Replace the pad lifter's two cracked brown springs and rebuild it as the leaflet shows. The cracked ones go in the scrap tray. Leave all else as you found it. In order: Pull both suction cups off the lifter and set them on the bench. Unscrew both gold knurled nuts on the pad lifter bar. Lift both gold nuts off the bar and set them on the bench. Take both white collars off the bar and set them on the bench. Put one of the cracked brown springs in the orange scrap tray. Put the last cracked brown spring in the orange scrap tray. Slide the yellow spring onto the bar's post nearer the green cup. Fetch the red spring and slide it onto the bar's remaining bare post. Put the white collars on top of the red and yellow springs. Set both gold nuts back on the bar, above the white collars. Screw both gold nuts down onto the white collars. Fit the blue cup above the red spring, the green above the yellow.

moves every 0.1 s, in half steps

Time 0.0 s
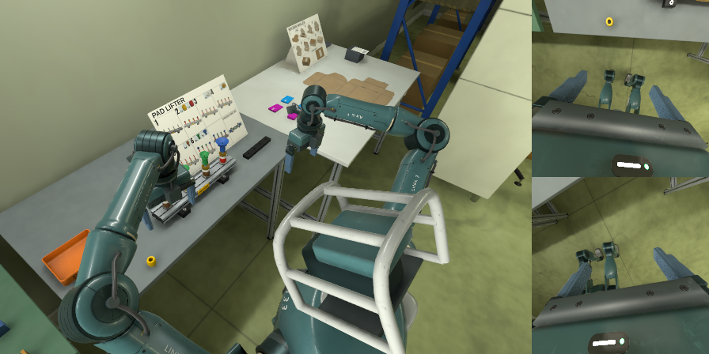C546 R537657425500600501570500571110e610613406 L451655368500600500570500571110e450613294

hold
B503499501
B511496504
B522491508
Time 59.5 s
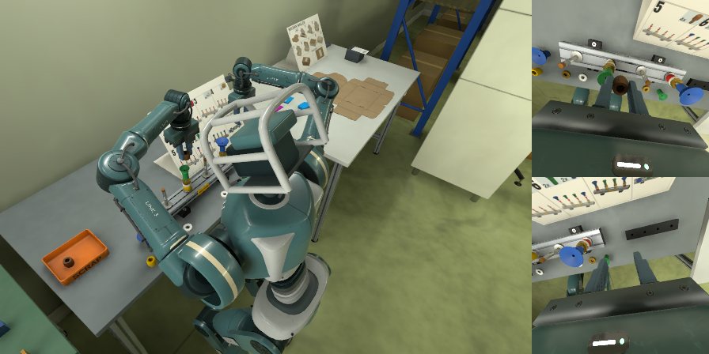C546 R486677505499600501557500582046e560635494 L439681449500600501557500582026e420631375

L424510426
L424514426
L425518424
L426518426e466508420
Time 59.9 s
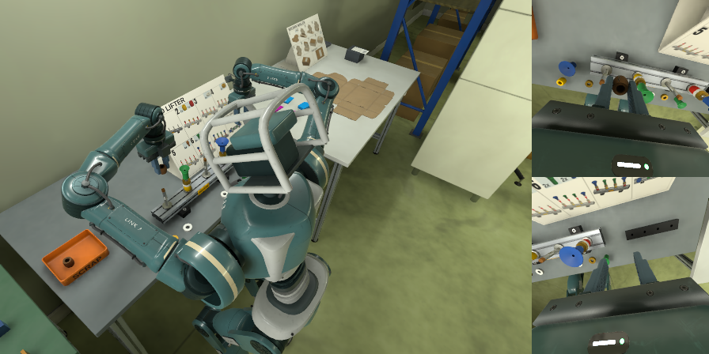C546 R486677505499600501557500582046e560635494 L422684432500600501557500582026e409633358

L426520426
L426522428
L426526428
L426528428
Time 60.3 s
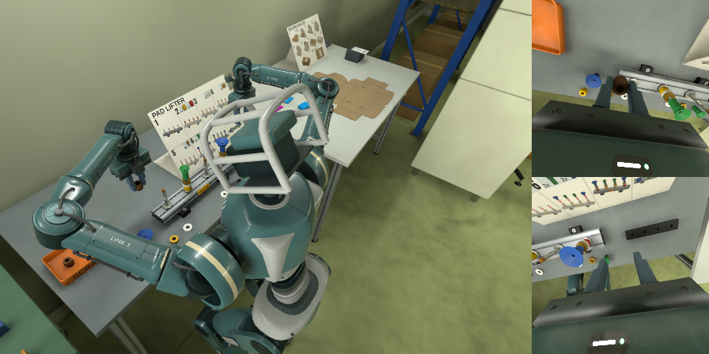C546 R486677505499600501557500582046e560635494 L406689416500600500557500582026e403637341

L428530428
L428530428e492520432
L428534430e496520435
L427534432e499522439
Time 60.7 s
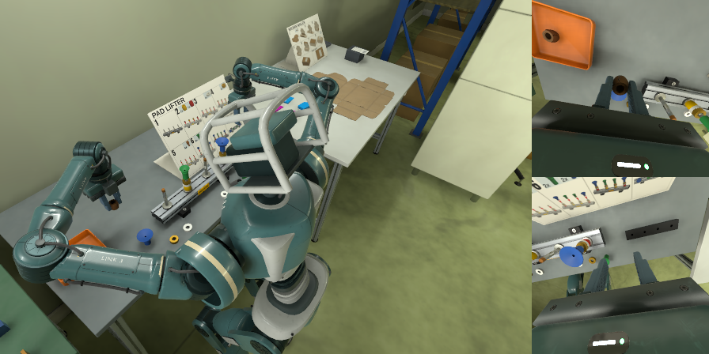C546 R486677505499600501557500582046e560635494 L390695401500600500557500582026e401642326

L430540431
L430542431
L435546437
L442548445
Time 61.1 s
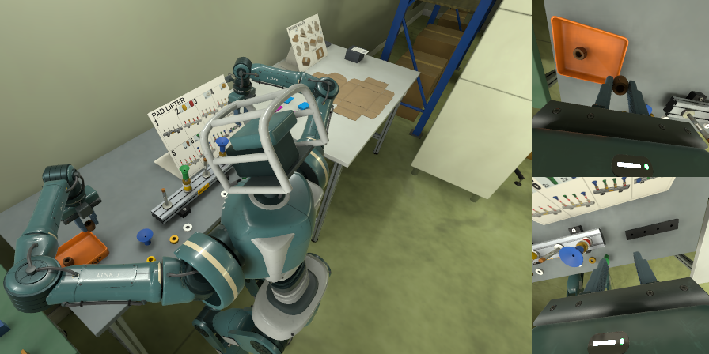C546 R486677505499600501557500582046e560635494 L375705386500600500557500582026e401649315

L458546459
L473540476
L488524488
hold
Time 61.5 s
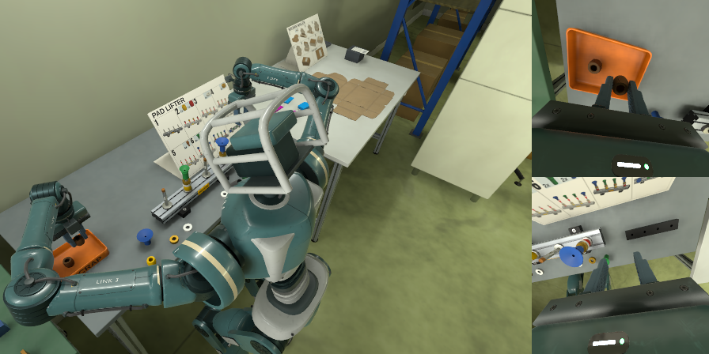C546 R486677505499600501557500582046e560635494 L369713380500600500557501582026e401653312

L502500500502500500500
hold
hold
L502520500
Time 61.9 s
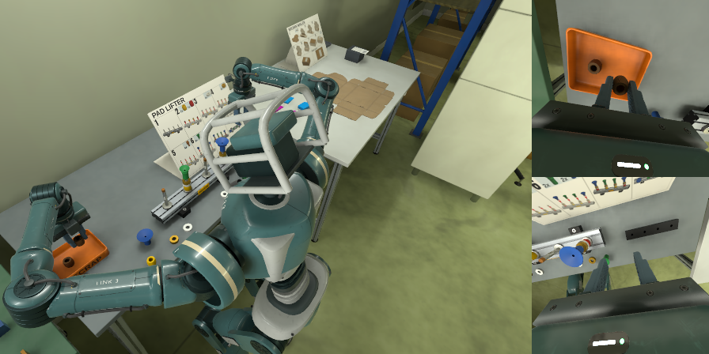C546 R486677505499600501557500582046e560635494 L369713380499600501557500582026e401653311

L504542501
L504552499e498512502
L502550498
L500540500
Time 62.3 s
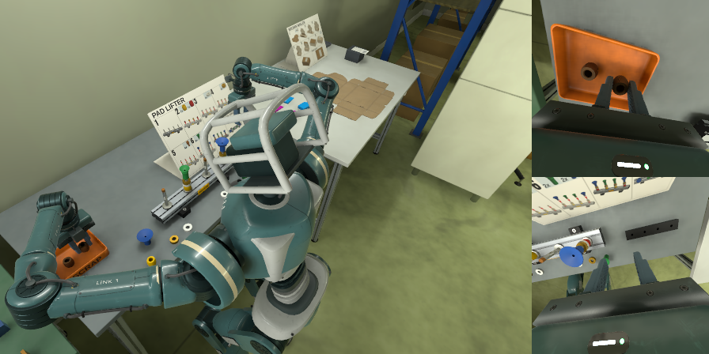C546 R486677505499600501557500582046e560635494 L369723380500600500557500582026e400656312

L500532502
L500518500
hold
hold
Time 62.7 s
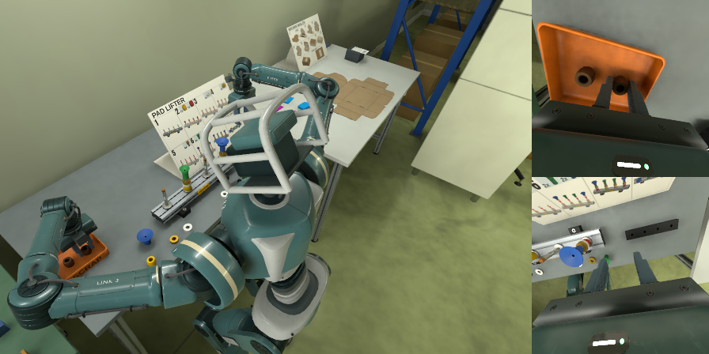C546 R487677505499600501557500582046e560635494 L369727380499600501557500582026e400657312

L500502500500500500513
hold
hold
hold
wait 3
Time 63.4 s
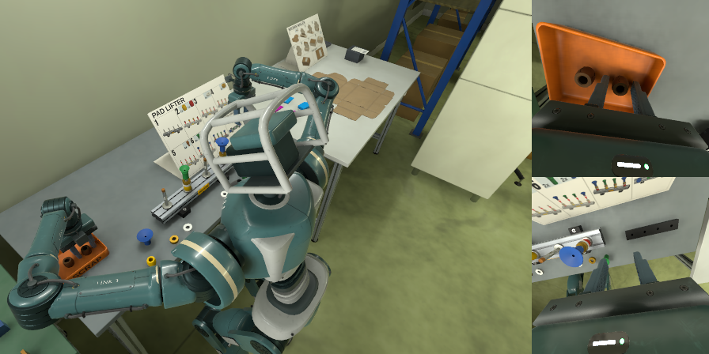C546 R486677505500600501557500582046e560635494 L369727380499600501557500582039e400657312

hold
L500492500
L500480502
L500466502
L500456502
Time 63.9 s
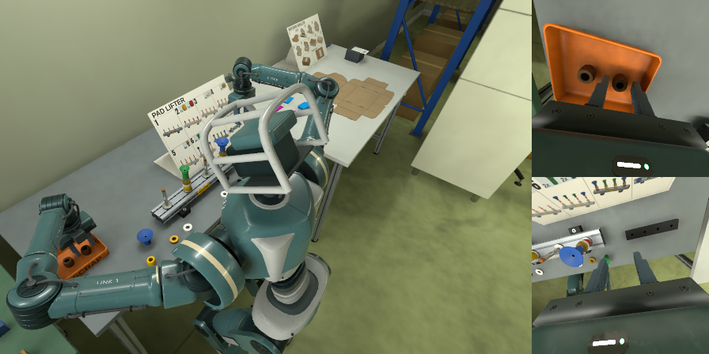C546 R486677505500600501557500582046e560635494 L369723380499600501557500582039e400656312

L521452497500500500505
L556458492
L582466490
L595476488e513486470
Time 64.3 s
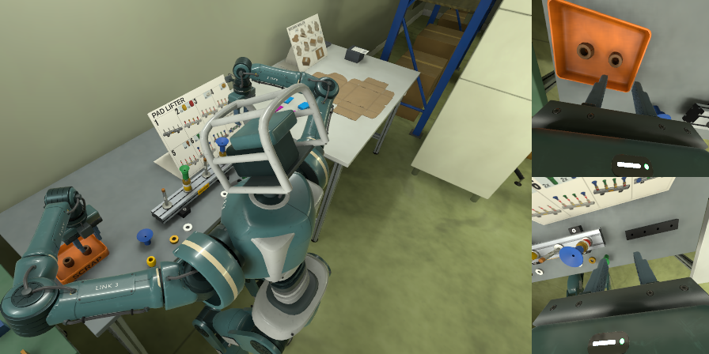C546 R486677505500600501557500582046e560635494 L380714379499600501557500582044e402653307

L599484487e515484470
L601490487498498498500e512490476
L603494487
L601498487
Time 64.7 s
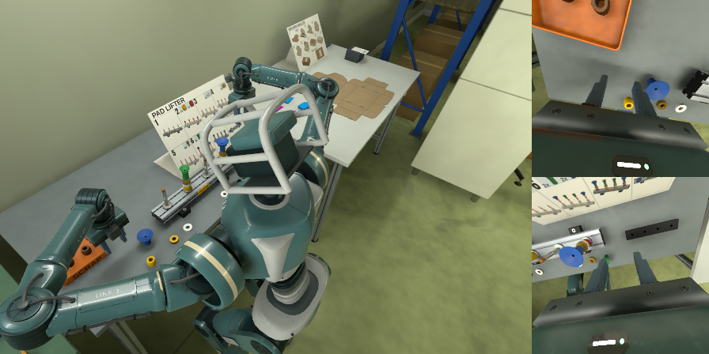C546 R486677505500600501557500582046e560635494 L401711376499600500557500582044e405651301

L597508487
L591518488
L574526491
L547532495
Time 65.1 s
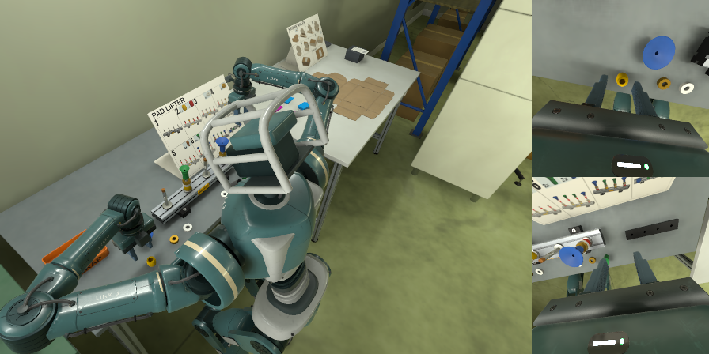C546 R486677505499600501557500582046e560635494 L420715374499600500557500582044e405652300

L525526498
L510514500
hold
hold
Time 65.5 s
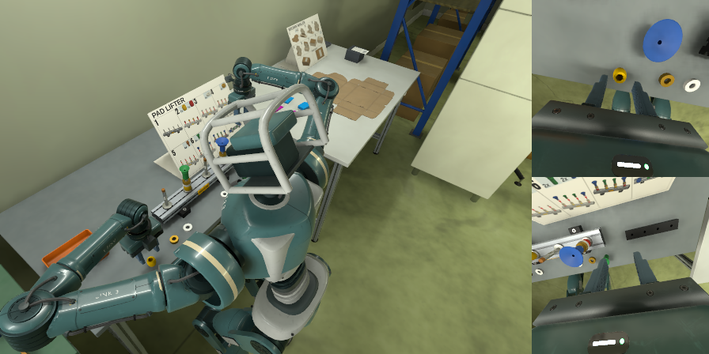C546 R486677505500600501557500582046e560635494 L423718374499600500557500582044e404653302

hold
L498520498
L498542498e496510499
L498546498
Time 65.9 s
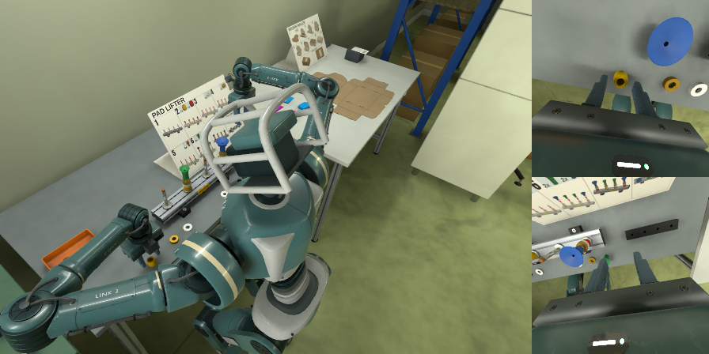C546 R486677505499600501557500582046e560635494 L423724373500600500557500582044e404654302

L500538500
L500522500
hold
L500500500
L500500500500500500460
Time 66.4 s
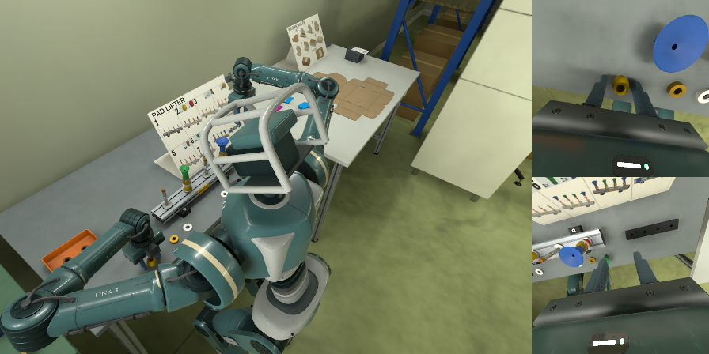C546 R486677505500600501557500582046e560635494 L423728373499600500557500582044e403656303

L500500500500500500460
L500500500500500500460
L500500500500500500467
hold
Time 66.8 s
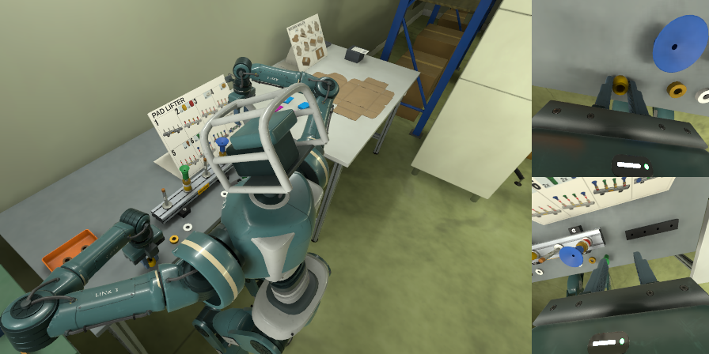C546 R486677505500600501557500582046e560635494 L423728373500600500557500582026e403656303

hold
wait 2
L500482500
L501460504
L510444528
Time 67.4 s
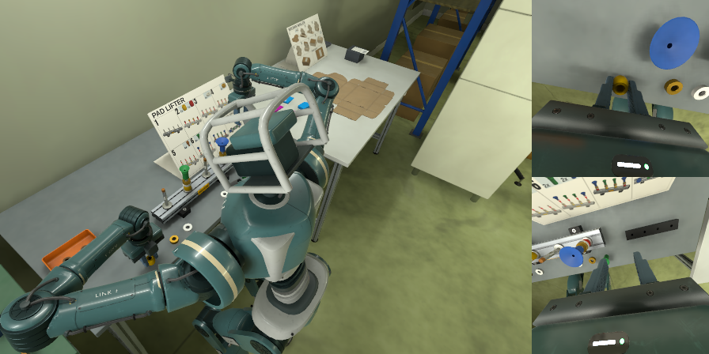C546 R486677505500600501557500582046e560635494 L423724373500600500557500582025e404655302

L518438555
L525438575e483452584
L528438581
L530438583
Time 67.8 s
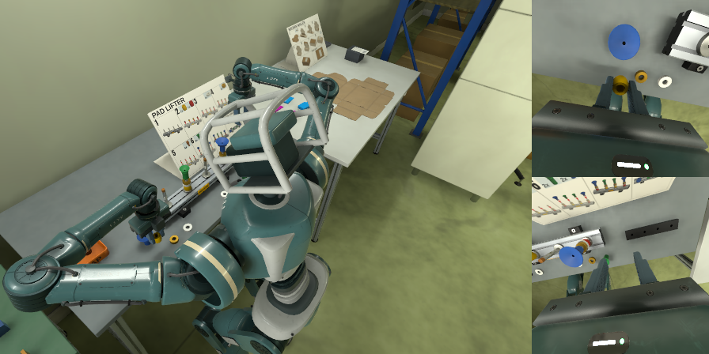C546 R486677505500600501557500582046e560635494 L428710388499600500557500582025e401645319

L529440585
L529442587
L529444587e517460590
L531446588
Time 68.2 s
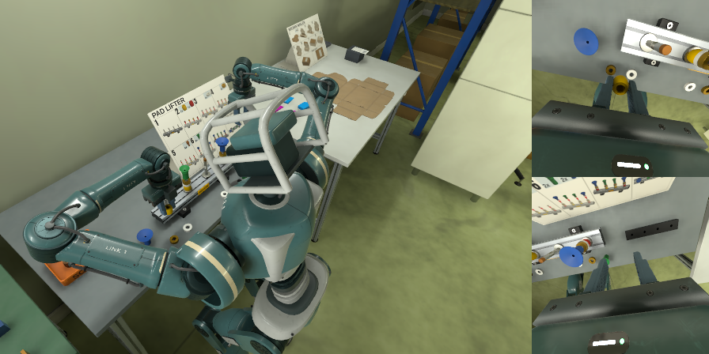C546 R486677505500600501557500582046e560635494 L435697407500600500557500582025e403637339

L531446588
L531448590
L531448590
L532450592
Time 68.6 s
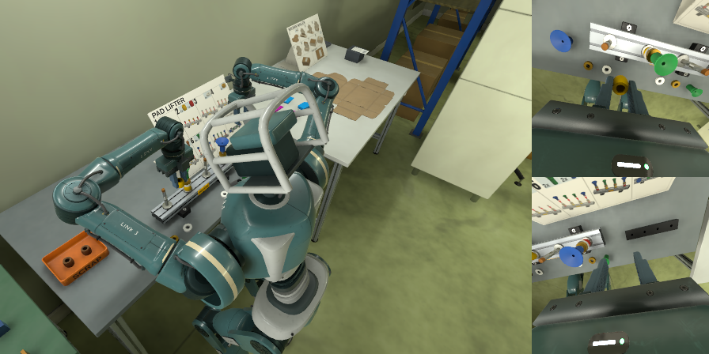C546 R486677505500600501557500582046e560635494 L442686426500600500557500582025e410632358

L530454594e554478583
L532458594
L532462594
L534470596
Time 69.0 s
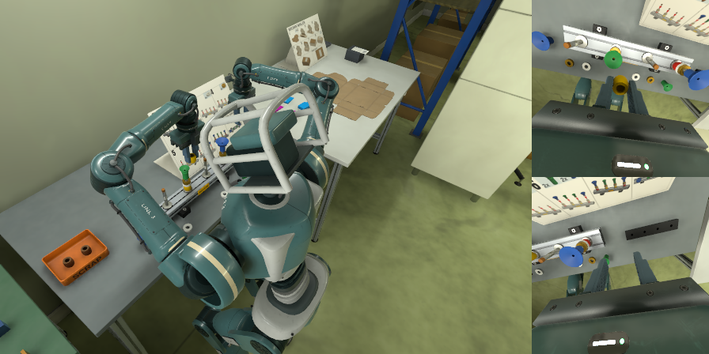C546 R486677505500600501557500582046e560635494 L448677444500600500557500582025e422629376

L532482596
L525508577502502502500
L516532551
L506534525
